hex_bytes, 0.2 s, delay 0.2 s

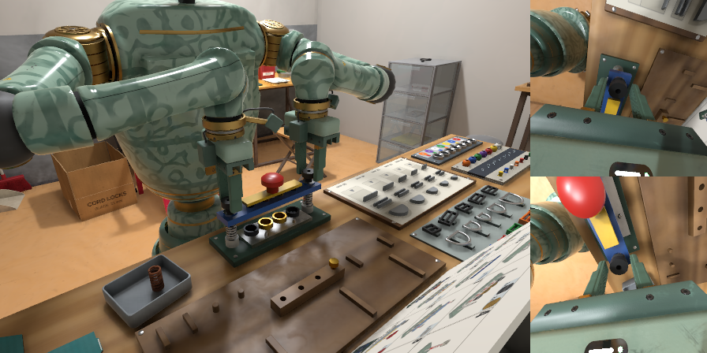R -69 287 520, 0 100 0, 48 0 -88, 39. L 87 290 637, 1 100 0, 62 -1 -79, 40. Base. Camera 1199, -1 43 90, 100 2 0

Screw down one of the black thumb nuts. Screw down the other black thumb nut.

8018067FA8047FD58FA617FF807808804805574A40800800800
